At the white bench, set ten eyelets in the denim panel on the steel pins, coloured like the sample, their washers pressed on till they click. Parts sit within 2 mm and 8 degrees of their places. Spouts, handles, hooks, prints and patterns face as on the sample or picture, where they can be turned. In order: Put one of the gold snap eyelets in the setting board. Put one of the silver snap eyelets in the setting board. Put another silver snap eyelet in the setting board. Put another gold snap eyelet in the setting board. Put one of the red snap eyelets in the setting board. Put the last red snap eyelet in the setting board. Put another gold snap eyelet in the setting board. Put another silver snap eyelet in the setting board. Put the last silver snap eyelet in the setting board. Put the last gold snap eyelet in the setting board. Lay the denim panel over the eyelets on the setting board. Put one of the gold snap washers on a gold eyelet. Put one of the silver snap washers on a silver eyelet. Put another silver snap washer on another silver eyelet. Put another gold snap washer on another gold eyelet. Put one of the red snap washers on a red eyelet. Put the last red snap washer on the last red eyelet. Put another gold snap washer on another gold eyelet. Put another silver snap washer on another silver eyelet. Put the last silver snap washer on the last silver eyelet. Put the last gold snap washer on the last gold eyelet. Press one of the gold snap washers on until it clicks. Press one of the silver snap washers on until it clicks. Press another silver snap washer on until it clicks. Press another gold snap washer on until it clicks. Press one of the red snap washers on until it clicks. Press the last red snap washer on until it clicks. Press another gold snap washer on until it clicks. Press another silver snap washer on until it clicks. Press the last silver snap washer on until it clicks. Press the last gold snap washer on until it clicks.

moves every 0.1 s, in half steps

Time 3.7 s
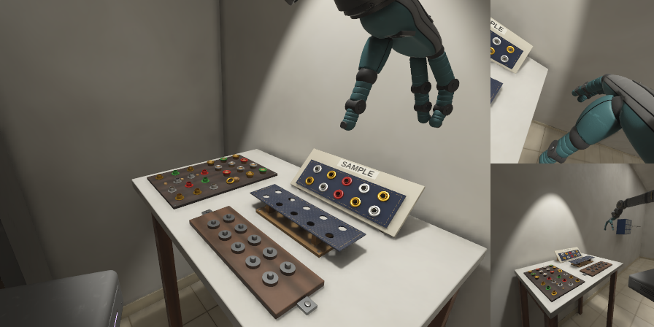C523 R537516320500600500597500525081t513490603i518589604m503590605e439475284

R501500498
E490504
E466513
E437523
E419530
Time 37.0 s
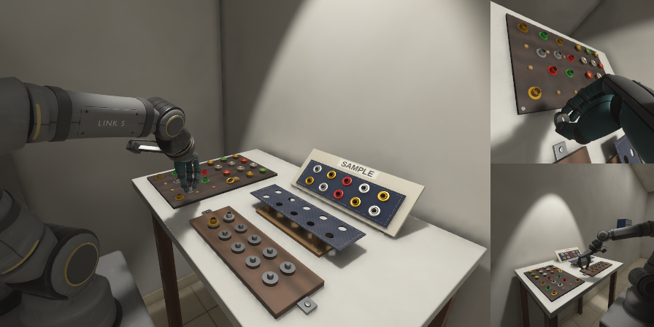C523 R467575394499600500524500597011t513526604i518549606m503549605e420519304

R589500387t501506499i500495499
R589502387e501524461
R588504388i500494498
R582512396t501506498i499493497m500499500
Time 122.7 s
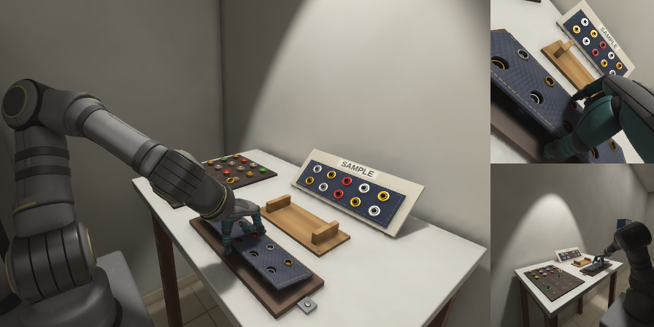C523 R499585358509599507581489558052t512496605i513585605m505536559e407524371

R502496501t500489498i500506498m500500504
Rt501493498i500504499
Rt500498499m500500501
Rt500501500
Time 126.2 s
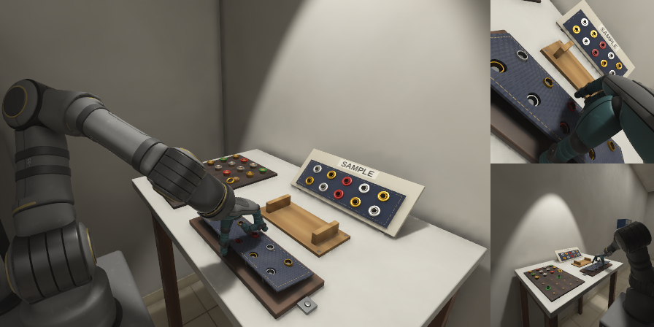C523 R499585358509599506581489558061t513490603i513589604m505536562e407524371

R508502503493498510500
R509504504491498513500
R506506502489500515500
hold
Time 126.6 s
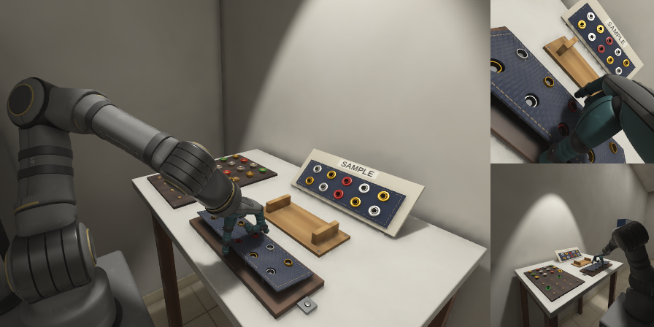C523 R500586358502600501581498559061t513490603i513589604m505536562e410524371

R500504500497500508500
R498500499
R498500499
hold
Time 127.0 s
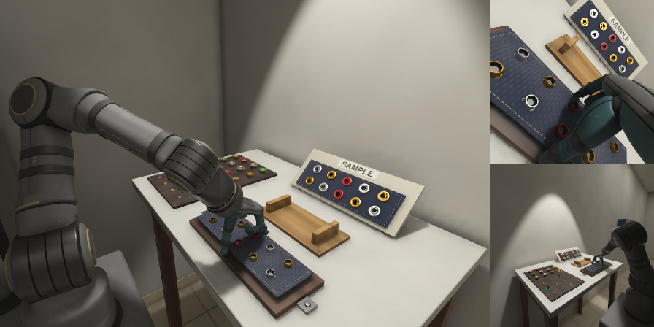C523 R499586358500600501581500559061t513490603i513589604m505536562e410523372

hold
R501500498
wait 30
R502498501498500499500
R502496501
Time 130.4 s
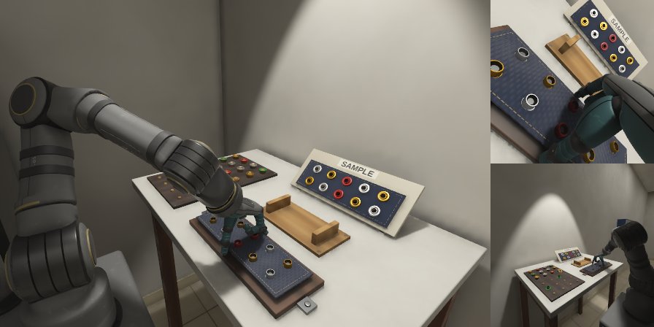C523 R499586358500600500581500559061t513490603i513589604m505536562e410524372

R502488501
R503478500
R503464500
R503458500
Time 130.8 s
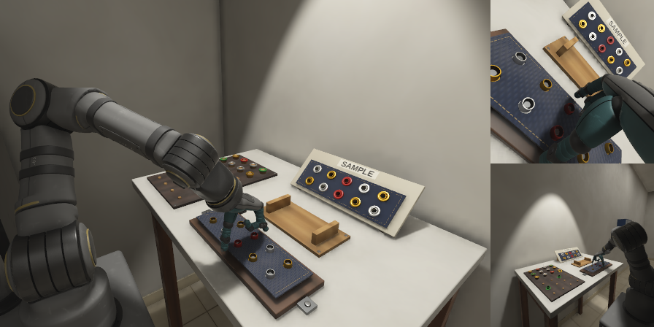C523 R499583358500600500581500559061t513490603i513589604m505536562e410524372

R500466500
hold
hold
R503498500
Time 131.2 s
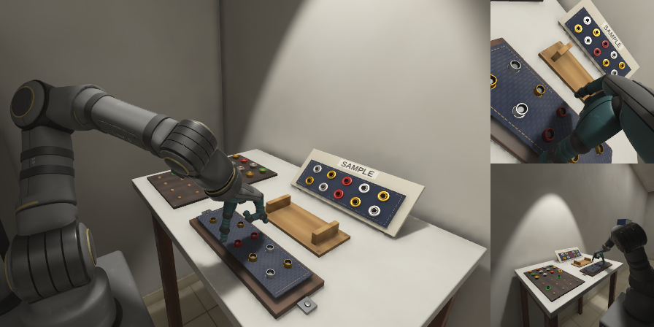C523 R499579358500600500581500559061t513490603i513589604m505536562e409525373

hold
hold
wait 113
R499500514t500506501i500493501
R496500529500498500500t500511498i500487496
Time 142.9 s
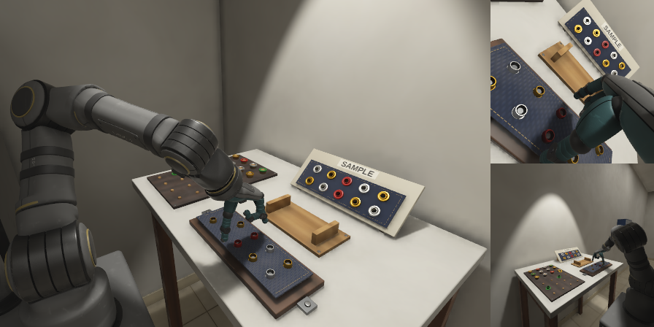C523 R499579359500600500581500559055t513493603i513585605m505536562e409525373

R491500553500488497500t500515493i500485490
R488500565500474493500t500514487i500487487
R485500576501462488500t500511489i500490491
R486500578502456487500t500507496i500497499
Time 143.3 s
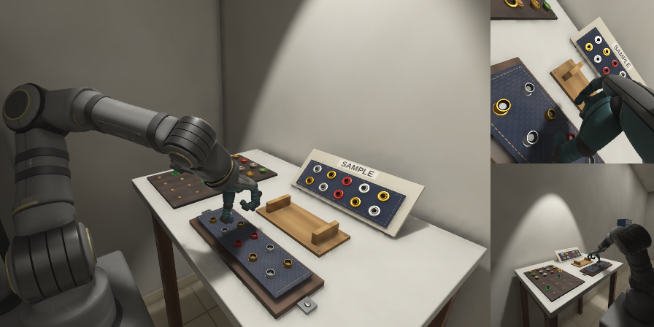C523 R497579370505600500572497569030t513510592i513567592m505536562e405526373

R486500581502454487500t500502500i500499499m500500499
R486500581501452486500t500500499i501497499m500500501
R484500580501452486500t500502498i500499498m500500501
R484500580501452486500i500497499e495484472
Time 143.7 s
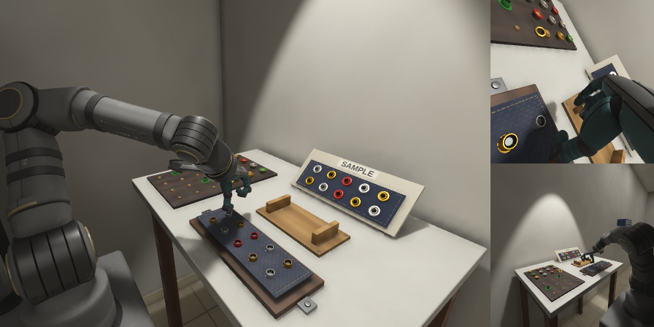C523 R495579383512599502551492586027t513512591i513565591m505536563e402525371

R486500578502452487500t500503499
R487500579503452485500m500500499
R486500578503452485500t500502499i500497499m500500497
R486500578503452485500t500499500i500499500m500500499
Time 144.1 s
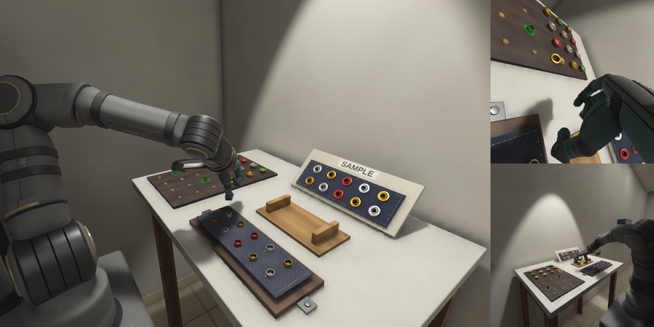C523 R493579396519598507525488596023t513515590i514563591m505536561e403522366

R486500578501454486500t500501500i500498500m500500499
R487500579501454486500i500501500m500500501
R487500579501452486500i500501500m500500501
R486500578502452487500
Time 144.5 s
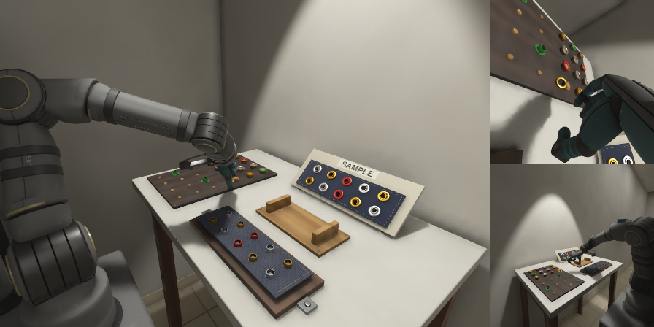C523 R490579409524596513498487599022t513516590i514563591m505536562e407520364

R486500578502452487500
R486502578502452487500
R486506578503452485500
R488512575502454487500
